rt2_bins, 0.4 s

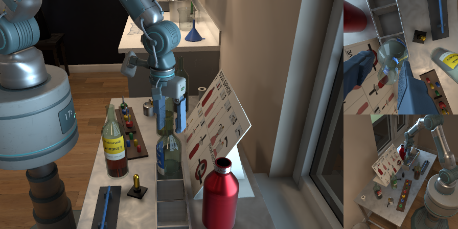R 526 -223 243, -1 0 -100, -90 43 1, 45. Base. Camera 581 -978 707, -4 87 -50, 100 3 -1

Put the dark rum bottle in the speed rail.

0 128 137 180 128 128 128 127 128 128 128
